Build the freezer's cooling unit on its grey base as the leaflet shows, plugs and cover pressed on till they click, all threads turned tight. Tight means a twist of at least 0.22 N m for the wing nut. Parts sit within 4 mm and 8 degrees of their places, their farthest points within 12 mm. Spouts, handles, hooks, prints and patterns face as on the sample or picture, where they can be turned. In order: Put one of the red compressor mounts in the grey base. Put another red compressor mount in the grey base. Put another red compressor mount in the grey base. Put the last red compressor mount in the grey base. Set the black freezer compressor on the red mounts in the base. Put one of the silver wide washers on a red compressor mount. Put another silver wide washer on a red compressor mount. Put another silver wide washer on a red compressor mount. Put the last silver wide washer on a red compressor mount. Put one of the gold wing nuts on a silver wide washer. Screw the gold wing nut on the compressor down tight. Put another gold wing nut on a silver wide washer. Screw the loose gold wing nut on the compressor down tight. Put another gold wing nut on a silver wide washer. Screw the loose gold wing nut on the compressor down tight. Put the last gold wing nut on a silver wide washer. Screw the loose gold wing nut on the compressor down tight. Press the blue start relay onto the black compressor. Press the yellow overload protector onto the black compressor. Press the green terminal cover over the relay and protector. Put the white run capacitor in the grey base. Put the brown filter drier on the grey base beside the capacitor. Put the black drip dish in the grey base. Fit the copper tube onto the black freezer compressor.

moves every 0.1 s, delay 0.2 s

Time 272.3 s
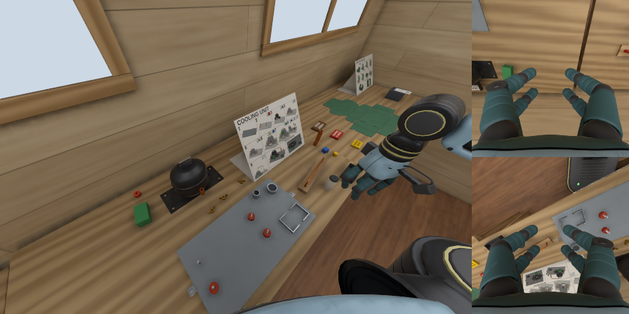C546 R584591310500600500404500473037t519474631i519527631m481525631r481474631e623542244 L385573253498600503425500434042t519529631i519471631m481471631r481529631e391531176

hold
hold
hold
hold
hold
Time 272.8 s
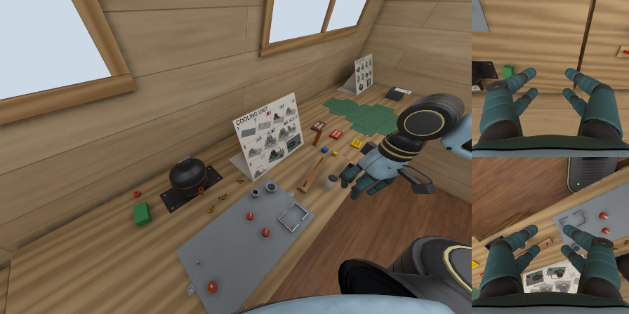C546 R583591310500600500404500472037t519474631i519527631m481525631r481474631e623543245 L385573253498600503425500434042t519529631i519471631m481471631r481529631e390531176

L502504505
L502511514
L503522530
L503532544
L505540555
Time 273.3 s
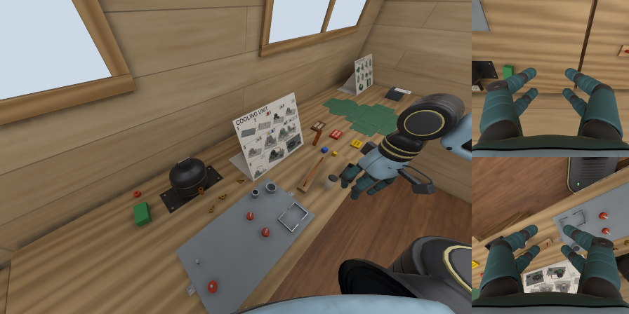C546 R583591310500600500404500473037t519474631i519527631m481525631r481474631e622543245 L385576258497600503425500434042t519529631i519471631m481471631r481529631e387532181

L506544560
L507546562
L507546563
L508547563
L508547563e506558567
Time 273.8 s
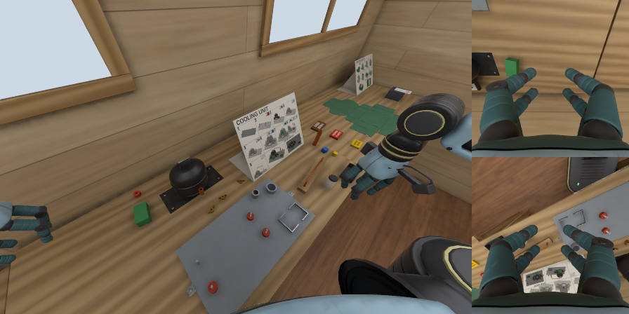C546 R583591310500600500404500473037t519474631i519527631m481525631r481474631e623543245 L388594282498600502425500434042t519529631i519471631m481471631r481529631e374553207

L509546563e513546562
L508546563e518537559
L508546563e522530557
L507546562
L507544561
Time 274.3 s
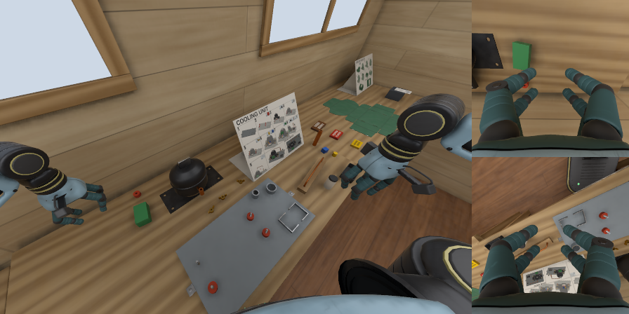C546 R583591310500600500404500473037t519474631i519527631m481525631r481474631e622542244 L391615309499600501425500434042t519529631i519471631m481471631r481529631e379574234

L506542558
L505537551
L504530542
L503521529
L502513519
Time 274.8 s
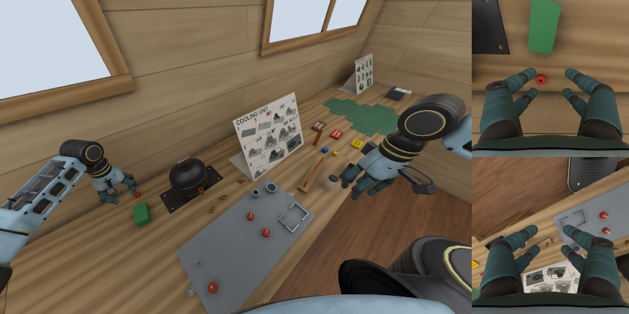C546 R583591310500600500404500473037t519474631i519527631m481525631r481474631e622542244 L393631331499600501425500434042t519529631i519471631m481471631r481529631e389580252

L500506509
L500502504
hold
hold
hold
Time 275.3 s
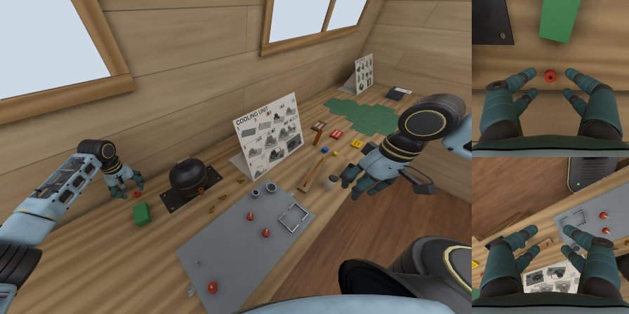C546 R583591310500600500404500473037t519474631i519527631m481525631r481474631e622542244 L394636338498600502425500434042t519529631i519471631m481471631r481529631e395580259

hold
hold
hold
hold
hold
hold
L499499498
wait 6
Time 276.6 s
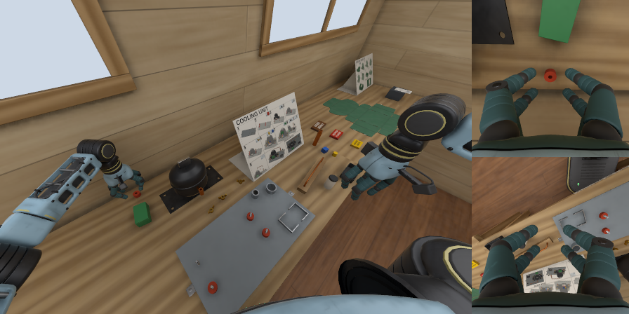C546 R583591310500600500404500473037t519474631i519527631m481525631r481474631e622542244 L393635338498600503425500434042t519529631i519471631m481471631r481529631e395580259

L500508498
L501517497
L501527497
L501529497
L500526498
L500520498t500495500i500506500m500506500r500494500
L500512499t500489500i500512500m500512500r500488500
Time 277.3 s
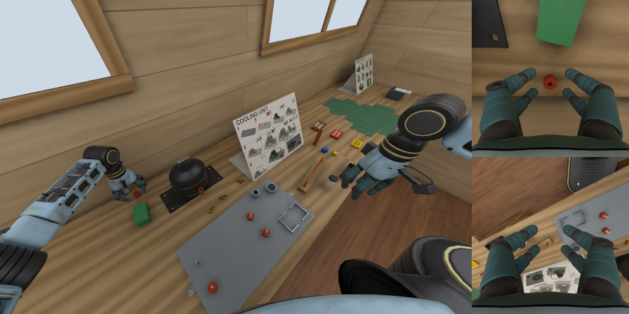C546 R583591310500600500404500473037t519474631i519527631m481525631r481474631e622542244 L394644337498600502425500434042t519529631i519471631m481471631r481529631e397583259

L500506499t500489500
L500503499t500499500i500503499m500503499r500497499
Lt500496498i500508497m500509497r500491497
Lt500492497i500514494m500515494r500485494
Lt500488496i500518493m500519493r500481493
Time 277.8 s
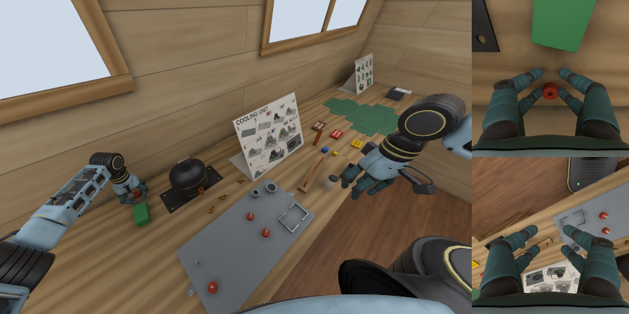C546 R583591310500600500404500473037t519474631i519527631m481525631r481474631e622542244 L394649337498600503425500434022t519520631i519481631m481480631r481520631e398584259

Li500513495
Lt500496499i500506498
Lt500499500
L499499498t500505502i500493503m500509497r500491497
L499491498t500509503i500487505m500502500r500498500
L501481498t500504501i500494502m500509497r500491497
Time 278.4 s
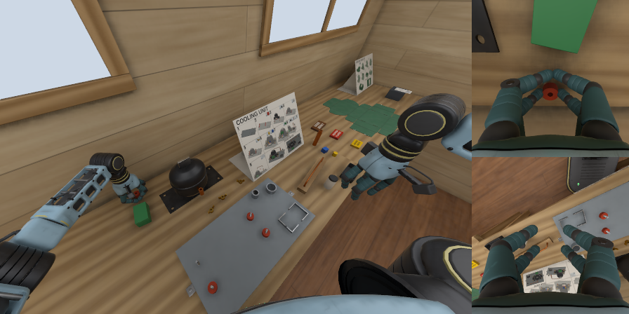C546 R583591310500600500404500473037t519474631i519527631m481525631r481474631e622542244 L394649337498600503425500434000t519510627i519496625m481482630r481518630e398584259

L509466493500496500500t500496499i500505498m500517494r500483494
L519457485500489500500t500492498i500511496m500519493r500481493
L536462472500479500500t500494498i500509496m500518493r500482493
L551474461500470500500t500498499i500504498
L561487454499464499500e494515477
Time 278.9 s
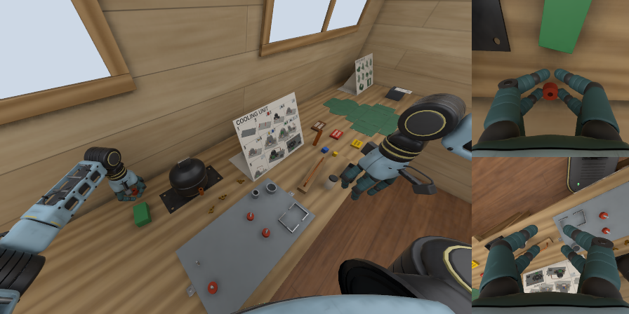C546 R583591310500600500404500473037t519474631i519527631m481525631r481474631e622542244 L397638334497600503429500429000t519511628i519495626m481482630r481518630e393583255

L565494451499462499500t500505502i500493503m500509497r500491497
L567499450499461499500t500507502i500490504m500506498r500495498
L567500450499461499500t500501500i500498501m500513495r500487495e507519488
L567500450499461499500t500495498i500506497m500518493r500482493e504509495
L566500450499461499500e500499503
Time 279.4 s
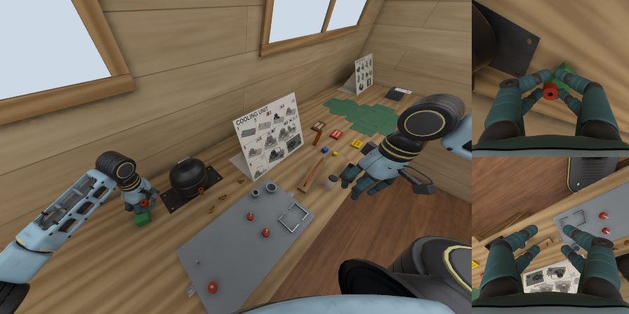C546 R583591310500600500404500472037t519474631i519527631m481525631r481474631e622542244 L420633318496600502468501405006t519514629i519492627m481481630r481519630e392589247

L567501450499461499500e501493511
L566501449499460499500i500502499e506495516
L565501450499461499500e511496521
L563501452499463499500e515495526
L555501458499467499500e517494527
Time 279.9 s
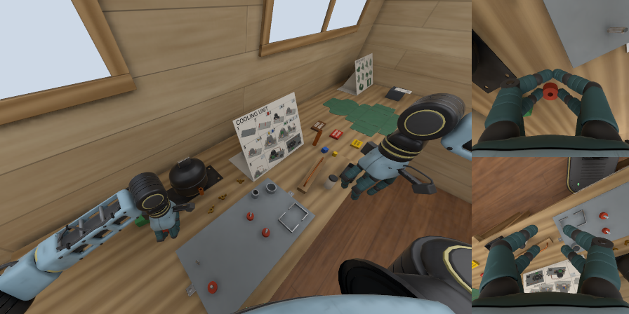C546 R583591310500600500404500473037t519474631i519527631m481525631r481474631e622542244 L449633297496600500525501403000t519510627i519496625m481482630r481518630e393590248

L545502465499473499500e517495524
L529506476499482499500e513498515
L515510486
L505509494500496499500
hold
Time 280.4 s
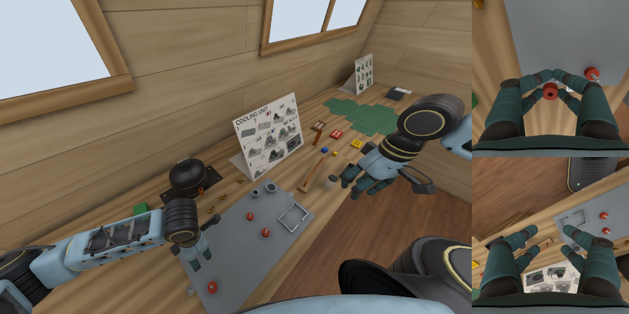C546 R583591310500600500404500473037t519474631i519527631m481525631r481474631e622542244 L471634281497600498564501424000t519510627i519496625m481482630r481518630e400589258

hold
hold
hold
hold
hold
hold
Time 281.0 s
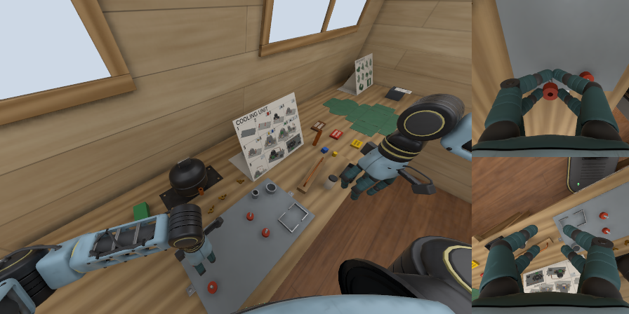C546 R583591310500600500404500473037t519474631i519527631m481525631r481474631e622542244 L472637280498600498567500426000t519510627i519496625m481482630r481518630e401589258

hold
L500500499
L501501501
L502501501
L501502500
hold
L499502498
L498502498
L498502498
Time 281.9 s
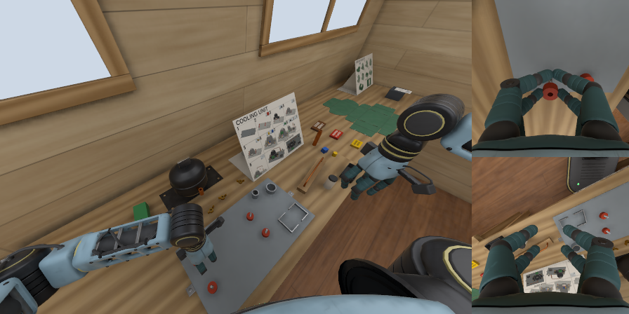C546 R583591310500600500404500473037t519474631i519527631m481525631r481474631e622542244 L473637280498600498567500426000t519510627i519496625m481482630r481518630e401590259

L498502498
L498502498
L499502498
L499503498
L500503499
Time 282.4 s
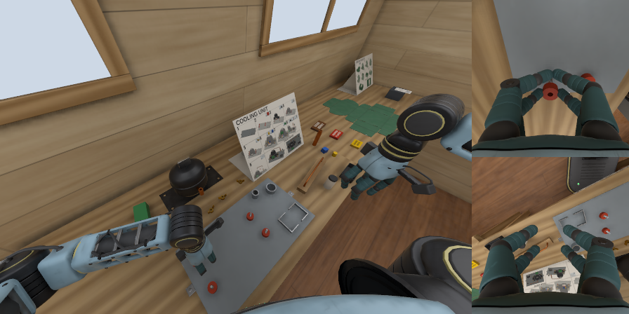C546 R583591310500600500404500473037t519474631i519527631m481525631r481474631e622542244 L472638280498600498567500426000t519510627i519496625m481482630r481518630e401590258

L500503499
L500504499
L499505499
L499506499
L499506499
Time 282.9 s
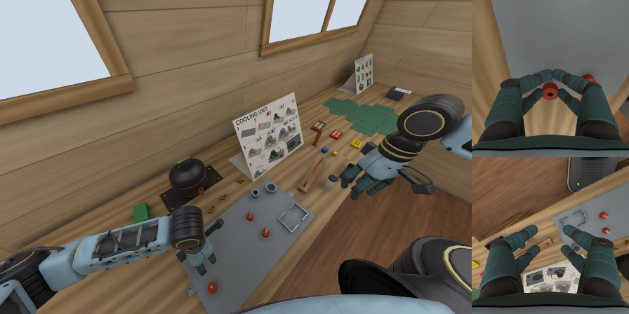C546 R583591310500600500404500473037t519474631i519527631m481525631r481474631e622542244 L472640280498600498567500426000t519510627i519496625m481482630r481518630e401590258

L499507499
L499507499
L499507499
L499507498
L499507498
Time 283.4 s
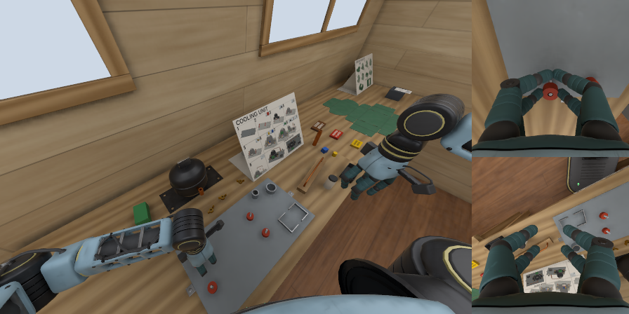C546 R583591310500600500404500473037t519474631i519527631m481525631r481474631e622542244 L472643280498600498567500426000t519510627i519496625m481482630r481519630e401591257

L500507498
L499507499
L499507499
L499506499
L499505499
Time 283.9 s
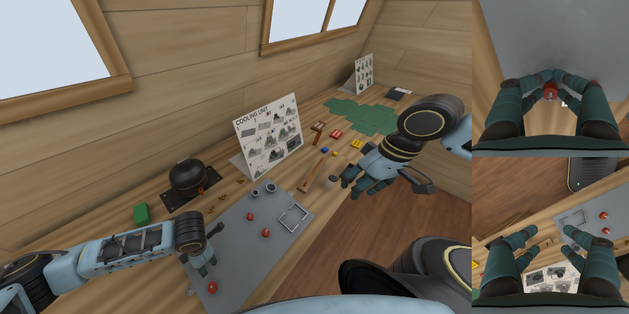C546 R583591310500600500404500472037t519474631i519527631m481525631r481474631e622542244 L472646280498600498567500426000t519510627i519496625m481482630r481519630e401592256

hold
hold
hold
R492500502499503500500t500505499i500496500m500496500r500505500 Lt500499500
R484500506498506499500 L499499499t500503501i500496502m500511496r500488496
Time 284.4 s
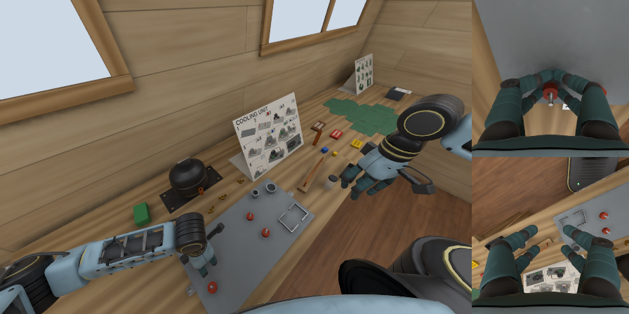C546 R583591310500600500404500473037t519474631i519527631m481525631r481474631e622542244 L472647280498600498567500426000t519510627i519496625m481482630r481519630e401593256

R468500515496512499500t500504500i500495500m500496500r500504500 Lt500511503i500486505m500501500r500499500
R454501522494517499500t500502499i500496499m500497499r500503499 L499497499t500515504i500479506m500493501r500507501
R441502528492522499500t500506498i500490497m500490497r500509497 L499490499t500513503i500482504m500492501r500508501
R435502531491525499500t500502499i500497499m500496499r500504499 L499481501t500502501i500493502m500498501r500502501
R432502532490526500500t500506499i500491498m500491498r500509498 L499468510502501498500m500501500r500498500
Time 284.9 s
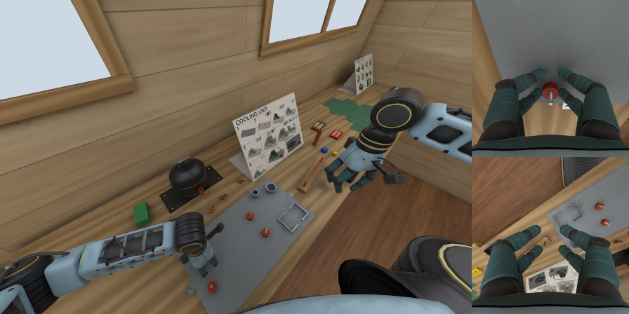C546 R572591316500600494401500487026t519479630i519521630m481521630r481479630e622545258 L472647280497600498567500426024t519522631i519482630m481479631r481522631e401593256

R431502532490527501500t500497502i500504502m500505502r500495502 L497457522504503496500m500503500e494482512
R431502532491527502500e453522566 L495453538506505493500e492477512
R431502532492527503500 L493454552507506491500e491475512
R432502532492527504500r500497501 L492457561508507489500
R432503532492527505500 L492459564509507488500
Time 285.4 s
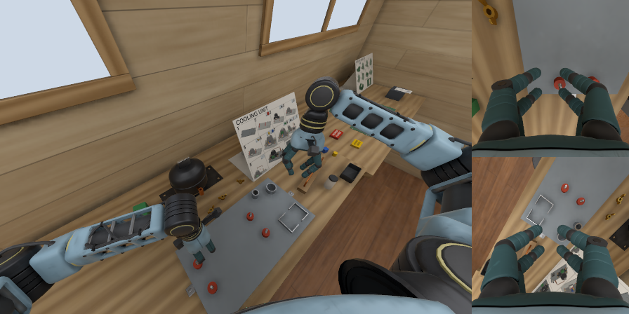C546 R541592330494597479404501529024t519480631i519520631m481520631r481480631e603558298 L471630291504600503564500423027t519521631i519478631m481478631r481522631e399585260

R433503532492527505500 L491460566510507487500
R433502532493527506500 L491460566510507487500
R433502532494527506500 L491460567510507487500
R433502532494527507500 L492461566510507487500
R436502531495526508500 L492462565509507487500
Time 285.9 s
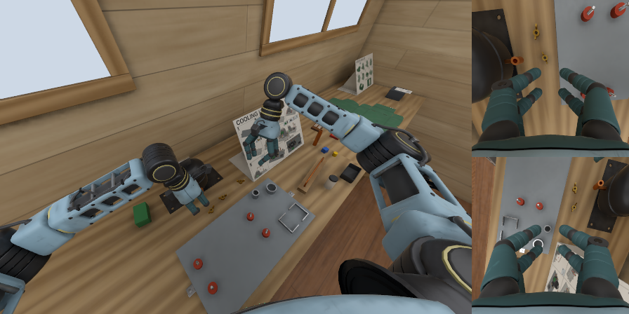C546 R515593343480594472421501561026t519479631i519521631m481521631r481479631e586561311 L469614317521597513556499417027t519521631i519479631m481479631r481521631e398579263

R440502529496525508500 L492464562509507488500
R448502525497522507500 L493468554507506489500
R457501521498518506500e469497504 L495474544506505491500
R470500515500513505500 L497481531505503493500
R481499510501509504500 L498488520504502496500
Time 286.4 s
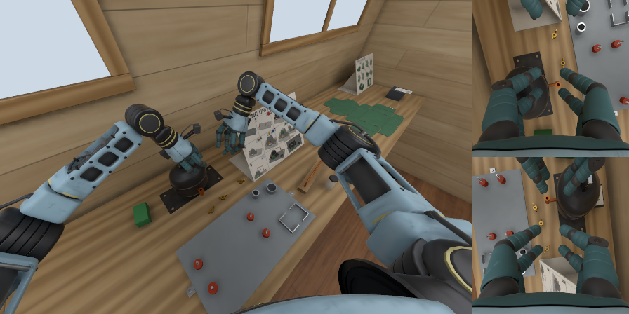C546 R488594355461588473446502584026t519479631i519521631m481521631r481479631e565563317 L466599343540590520547499412027t519521631i519479631m481479631r481521631e404573270

hold
R497499502 L500497503501500499500
hold
hold
R500500499500500500500
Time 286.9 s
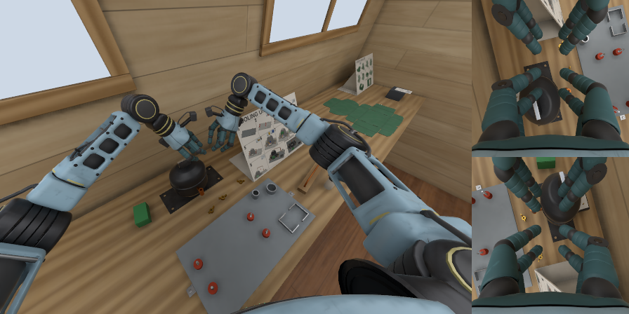C546 R481595359455587478455500589026t519479631i519521631m481521631r481479631e559562318 L465595351545587522544500410027t519521631i519479631m481479631r481521631e407570273

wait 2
B500500501
B501496511
B503491528
R501499499 B506485546
B507481557
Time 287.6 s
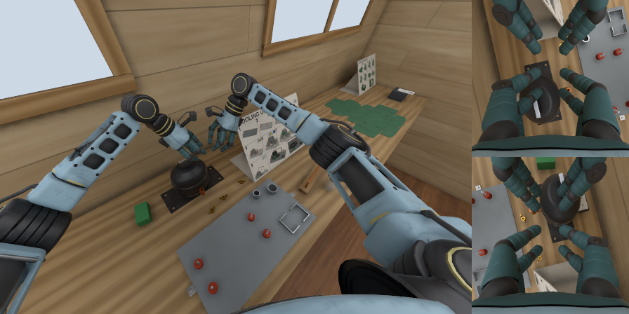C546 R481595359455587478455500589026t519479631i519521631m481521631r481479631e560562317 L465595351545587522545500411027t519521631i519479631m481479631r481521631e408570274

B507479561
B507481558
B506485546
B503491528
hold
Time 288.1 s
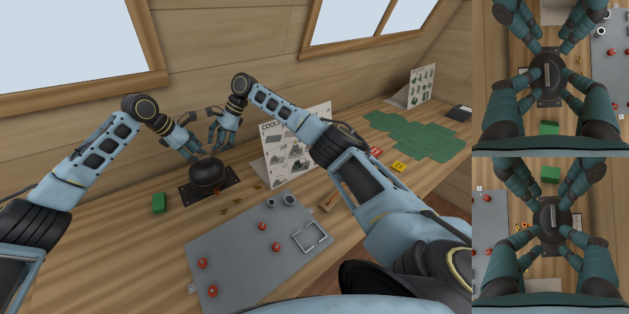C546 R481595359455587478455500589026t519479631i519521631m481521631r481479631e560562316 L465595351545587522545500411027t519521631i519479631m481479631r481521631e407570274

hold
hold
hold
hold
R501506500 L501506500
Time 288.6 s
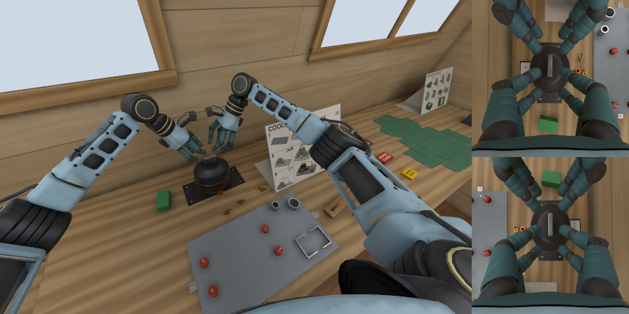C546 R481595359455587478455500589026t519479631i519521631m481521631r481479631e559562318 L465595351545587522545500411027t519521631i519479631m481479631r481521631e407570273

R501511499 L501511500
R501514498 L501514499
R501513498 L500512499
R501508499 L500507499
hold
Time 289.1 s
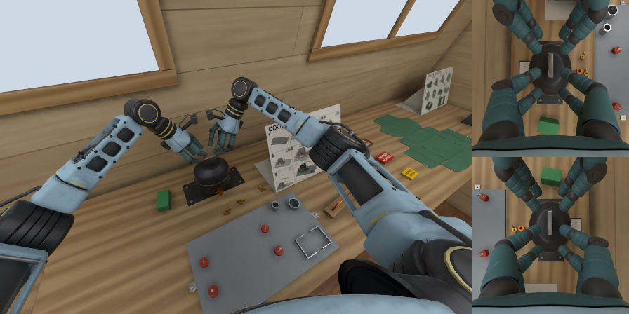C546 R482598359455587478455500589026t519479631i519521631m481521631r481479631e560564317 L466598351545587522545500411027t519521631i519479631m481479631r481521631e408572273

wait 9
R500499498
hold
hold
R500500498
hold
hold
R500505498 L501505499
R500510497 L501511499
R500515497 L502517499
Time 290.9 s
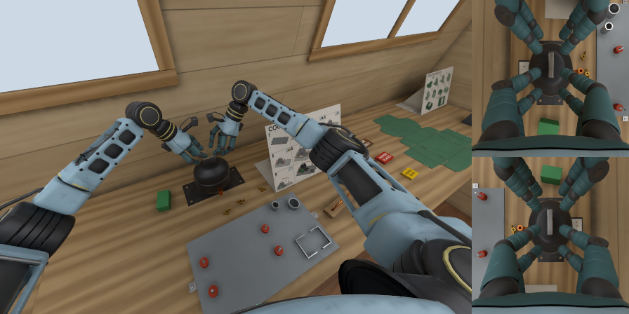C546 R482600359455587478455500589026t519479631i519521631m481521631r481479631e560565317 L466600351545587522545500411027t519521631i519479631m481479631r481521631e408572272

R501518498 L501518499
R501519498 L501518498
R501518498 L500518498
R500515498 L500515498
R500512498 L500512499
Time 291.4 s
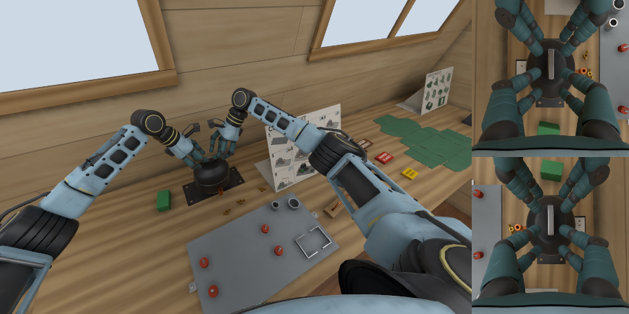C546 R482606359455587477455500589026t519479631i519521631m481521631r481479631e560568316 L466606351545587522545500410027t519521631i519479631m481479631r481521631e408575272

L500507499
hold
R500500499
Rt500506500i500495500m500495500r500505500 L500500498t500495500i500505500m500506500r500495500
hold
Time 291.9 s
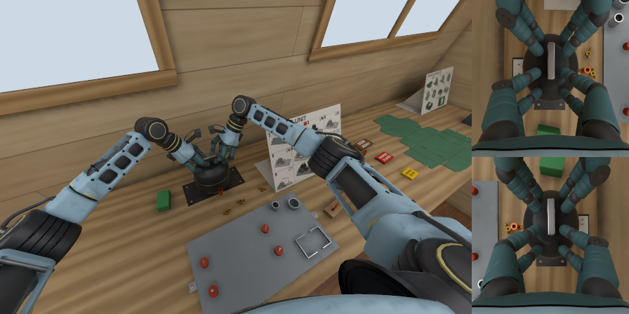C546 R482611358455587478455500589026t519479631i519521631m481521631r481479631e560570316 L466611351545587522545500411027t519521631i519479631m481479631r481521631e408577271

Rt500506500i500495500m500495500r500505500 Lt500495500i500505500r500495500
Rt500506500i500495500m500495500r500505500 Lt500495500i500505500m500506500r500495500
Rt500506500i500495500m500495500r500505500 Lt500495500i500505500m500506500r500495500
Rt500506500i500495500m500495500r500505500 L500499499t500495500i500505500m500506500r500495500
Rt500506500i500495500m500495500r500505500 Lt500495500i500505500m500506500r500495500
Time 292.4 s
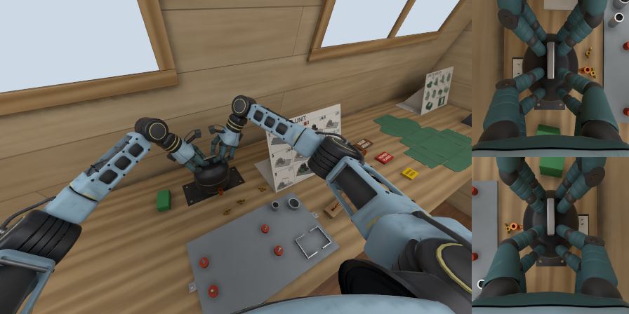C546 R482611358455587478455500589013t519486631i519515631m481516631r481484631e560570316 L466611351545587522545500411016t519515631i519484631m481485631r481516631e408578271

Rt500500499i500499500m500495500r500505500 Lt500499500i500505500m500506500r500495500
Ri500500499m500495500r500505500 Li500501500m500506500r500495500
Rm500495500r500505500 Lt500501499r500495500
Rt500508497i500489496m500491496r500509496 Lt500497499i500503499m500502499r500499499
Rt500522489i500469483m500473482r500527482 Lt500483492i500523488m500521487r500480488
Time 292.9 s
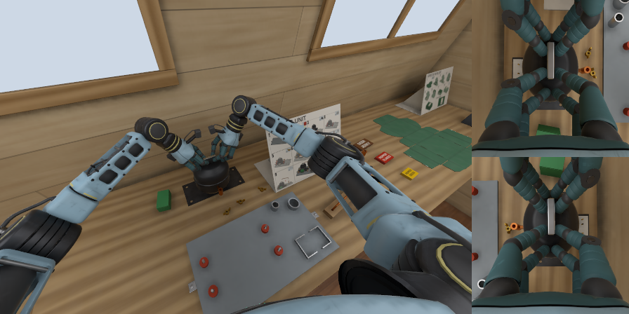C546 R482611359455587478455500589008t519489631i519513632m481509631r481492631e560570316 L466611351545587522545500411008t519512632i519488632m481493631r481509631e408578271

Rt500532479i500456465m500460464r500540463 Lt500471483i500540471m500537470r500463471
Rt500534475i500453457m500458458r500542457 Lt500465474i500547455m500543455r500456457
Lt500466475i500546456m500542456r500457458
Rr500541459 Lt500467476
Lm500542457
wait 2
R501498499 L499498499
R501497499 L499497499
R501495499 L500495499
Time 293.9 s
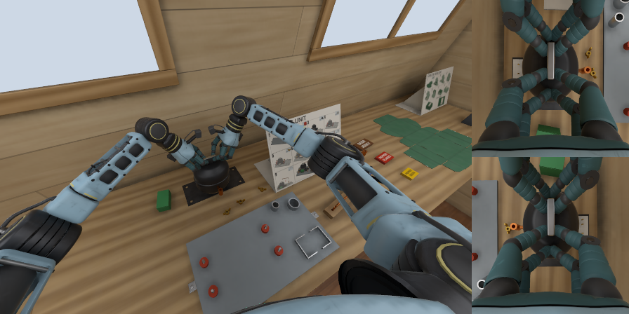C546 R482611358455587478455500589003t519492630i519510631m481505630r481496630e560570316 L466611351545587522545500410003t519510630i519491631m481497630r481506630e408578271

R501494499 L500494499
R501492499 L500492499
R501490499 L499490498
R501486498 L499486498
R501481498 L500481498
R501471497 L500471497
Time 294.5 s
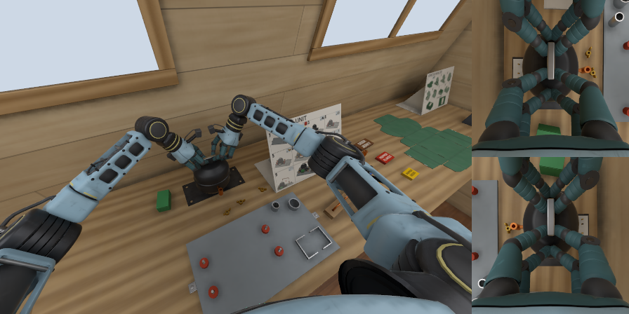C546 R482611358456587478455501589003t519492630i519510631m481505630r481496630e561569315 L466611350544587521545499410003t518510630i519491631m481497630r481506630e409577270

R502461495 L500461495502501499500
R501454490500503502500 L499454491502503499500
R500448486500507502500e504483503 L494448488502507499500
R497456480500512502500e511488501 L489455486501512498500
R494466475500516502500e515494499 L485465484501517498500
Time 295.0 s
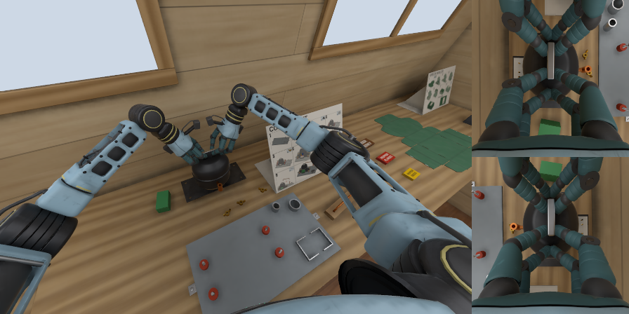C546 R482601356456587479457501590003t518492630i519511631m481505630r481496630e561566314 L466601349544587521543500410003t518510630i519491631m481497630r481506630e408573270

R492480470500520501500e517501497 L484479482501520498500
R490487469500521501500e514503497 L483487482501521499500
R490490468500522501500e513502497 L483490482501522499500
R490491467500521502500e511502497 L484491482501522499500
R490492467500521502500e508501498 L485492481500522498500
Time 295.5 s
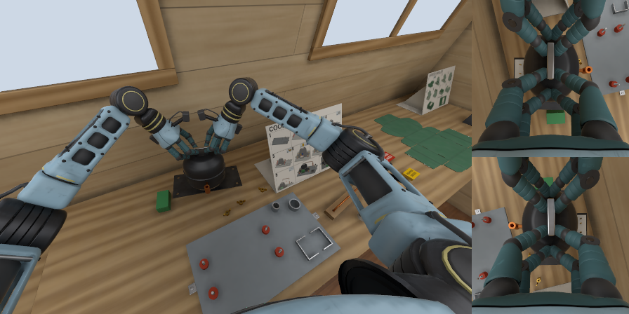C546 R478592347452587491481500598003t519492630i519511631m481505630r481496630e568564314 L461592344548587509519500402003t518510630i519491631m481497630r481506630e407569271

R490492467500521502500e504501499 L486492481500521498500
R489492467500522502500 L486492481500521499500
R488492467500522502500 L486492482500521499500
R487492467500522502500e492499502 L486492482500522499500
R487493468501521502500e487498503 L487492482500522498500
